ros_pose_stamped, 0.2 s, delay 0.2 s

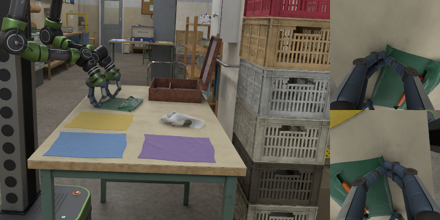R 321 -88 868, 2 0 -100, -96 29 -2, 0, tips 0 -6 146, 12 5 147, -12 5 148. L 362 120 868, 2 -1 -100, 100 1 2, 0, tips 0 7 146, 12 -5 147, -12 -5 148. Base. Camera 666 -1804 1286, -1 97 -25, 100 2 5
right_pose: {position: {x: 0.3205, y: -0.0879, z: 0.8677}, orientation: {x: -0.597, y: 0.802, z: -0.005, w: 0.007}}
right_gripper: {position: 0.0000}
right_thumb: {thumb_x: 0.0000, thumb_y: -0.0060, thumb_z: 0.1461}
right_index: {index_x: 0.0115, index_y: 0.0054, index_z: 0.1473}
right_middle: {middle_x: -0.0115, middle_y: 0.0054, middle_z: 0.1475}
left_pose: {position: {x: 0.3615, y: 0.1200, z: 0.8677}, orientation: {x: 0.702, y: 0.712, z: 0.003, w: 0.007}}
left_gripper: {position: 0.0000}
left_thumb: {thumb_x: 0.0000, thumb_y: 0.0065, thumb_z: 0.1461}
left_index: {index_x: 0.0115, index_y: -0.0051, index_z: 0.1474}
left_middle: {middle_x: -0.0115, middle_y: -0.0051, middle_z: 0.1476}
base: {forward: 0.0000, left: 0.0000, turn_left: 0.000}

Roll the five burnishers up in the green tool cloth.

right_pose: {position: {x: 0.3248, y: -0.0886, z: 0.8745}, orientation: {x: -0.597, y: 0.802, z: -0.005, w: 0.005}}
right_thumb: {thumb_x: 0.0000, thumb_y: 0.0116, thumb_z: 0.1376}
right_index: {index_x: 0.0115, index_y: -0.0081, index_z: 0.1408}
right_middle: {middle_x: -0.0115, middle_y: -0.0081, middle_z: 0.1410}
left_pose: {position: {x: 0.3654, y: 0.1189, z: 0.8750}, orientation: {x: 0.702, y: 0.712, z: 0.003, w: 0.006}}
left_thumb: {thumb_x: 0.0000, thumb_y: -0.0110, thumb_z: 0.1376}
left_index: {index_x: 0.0115, index_y: 0.0085, index_z: 0.1409}
left_middle: {middle_x: -0.0115, middle_y: 0.0084, middle_z: 0.1411}
base: {forward: 0.0001, left: 0.0001, turn_left: 0.000}
